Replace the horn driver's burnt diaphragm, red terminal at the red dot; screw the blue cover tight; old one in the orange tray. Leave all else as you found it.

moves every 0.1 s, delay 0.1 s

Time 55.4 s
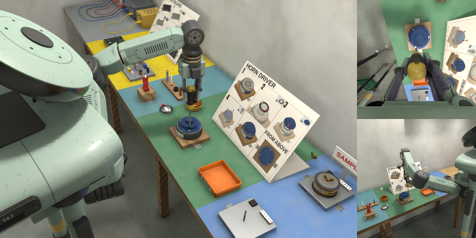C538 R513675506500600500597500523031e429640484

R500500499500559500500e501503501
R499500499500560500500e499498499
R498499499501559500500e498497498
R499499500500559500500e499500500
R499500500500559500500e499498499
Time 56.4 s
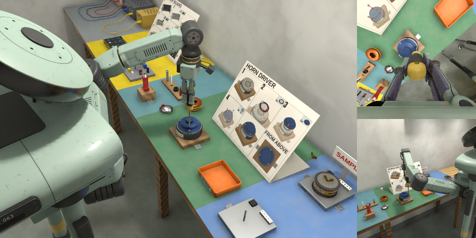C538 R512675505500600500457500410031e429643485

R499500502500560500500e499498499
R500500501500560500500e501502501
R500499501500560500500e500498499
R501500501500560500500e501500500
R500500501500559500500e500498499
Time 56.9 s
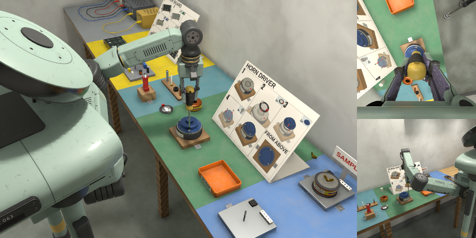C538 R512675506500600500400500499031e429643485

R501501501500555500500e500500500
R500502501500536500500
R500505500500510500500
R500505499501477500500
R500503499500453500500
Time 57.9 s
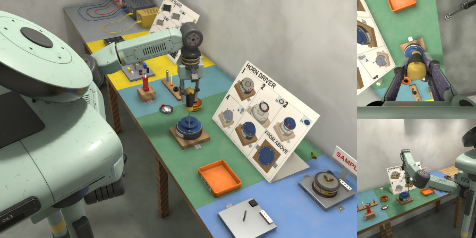C538 R512676506500600501404500472031e427637482

R501502499500441500500e501503502
R501502499500440500500e502502501
R501502499499441500500e501501500
R501502500499441500500e501499500
R501502500499440500500e502502502
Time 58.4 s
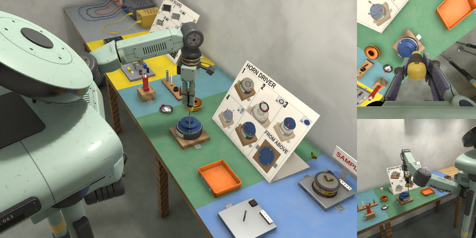C538 R512676505500600501483501401031e427635481

R501502500500440500500e501501501
R501502500500441500500e502503502
R501502500499440500500e501499500
R501502501499440500500e501501501
R501502501499440500500e501503502
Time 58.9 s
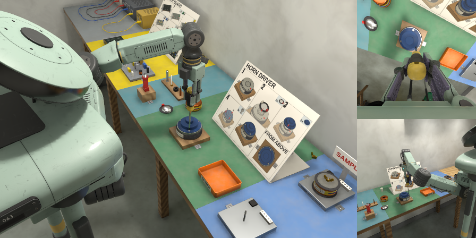C538 R513676505500600500581500442031e428634481

R501502501500439500500e501503501
R500502501500441500500e499499499
R500502501500440499500e499502501
R499502501500441499500e498501500
R500501501500445500500e499500499
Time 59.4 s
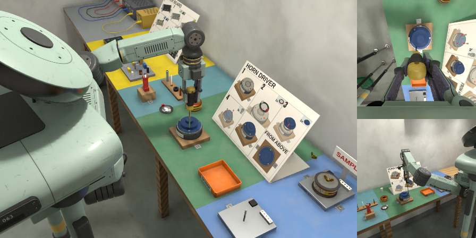C538 R513676506500600501587500549031e428634481

R500498501499464500500e500503501
R500495500500492500500e501507504
R500495500500523500500
R501498499500547500500e502511506
R501500499500557500500
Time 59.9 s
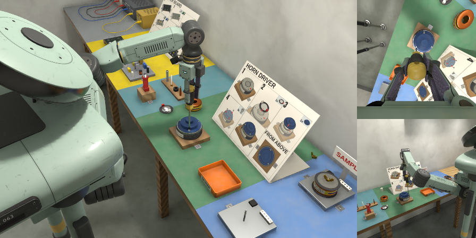C538 R513675506500600500563500577031e429637483

R501500498500560500500
R500500499500559500500
R500499499500561500500e501504502
R499500499500561500500
R499499499500560500500e500500500
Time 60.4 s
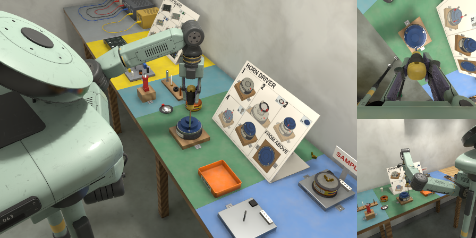C538 R513675506500600500598500479031e430643486

R499500499500559500500e498496498
R499500499500560501500e499498499
R499500499500560500500e498497498
R499500500500560500500e500500500
R498499501500559500500e498498499
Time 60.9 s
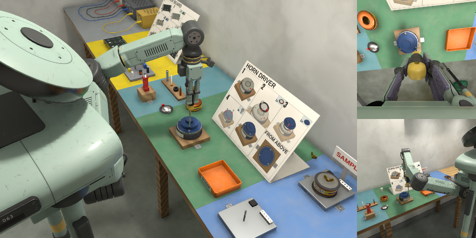C538 R513675505500600500523500403031e429643485

R499500501500560500500e499500500
R499500501500561500500e499501500
R499500501500561500500e500501500
R499499501500559500500e500499500
R500499501500560500500e500499500
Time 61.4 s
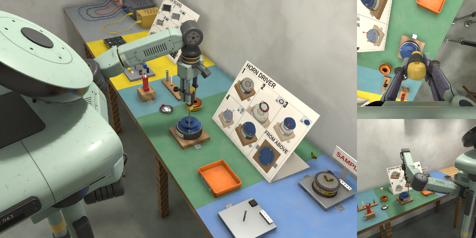C538 R512675506500600500423500437031e429643485

R500500501500561500500e500499500
R500500501500560500500e500499499
R500500501500559500500e502502501
R501500501500556500500e501499500
R501500501500536500500
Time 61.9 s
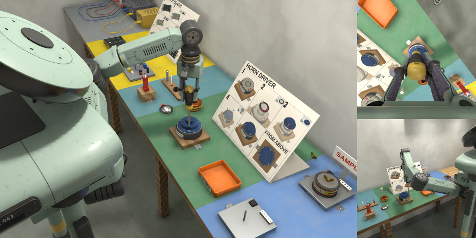C538 R512675506500600500409500541031e429643485

R500499500
R500500500500502500500
hold
hold
R500502499
R500505499500496500500
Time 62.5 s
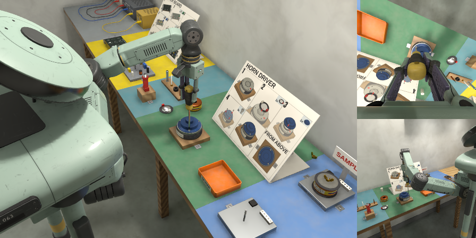C538 R512675506500600500426500568031e429643485

R499505500500475500500e496493496
R499503500500453500500e495484492
R499502499500444500500
R500502499500442500500
R500502499500440501500e500490495
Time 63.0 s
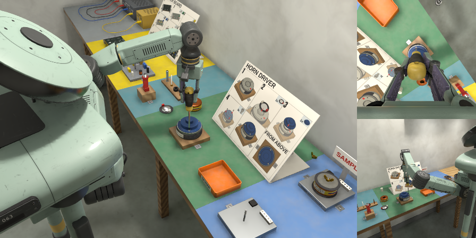C538 R512676506501600500401501517031e427638483

R501502499500442501500e501495497
R500502499500441500500e501501501
R500502499500440500500
R501501499499441500500e501501501
R501501499499441500500e502503502
